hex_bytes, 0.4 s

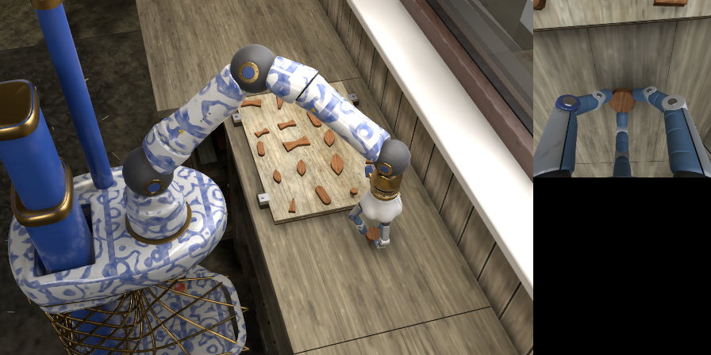R 245 1114 818, 0 100 0, 94 0 -33, 33, tips 0 -25 146, 22 12 146, -21 12 146. Base. Camera 1943, 0 75 66, 100 0 0

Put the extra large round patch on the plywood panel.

AA76B3689800800800DE7800800800800800800800800800800800800
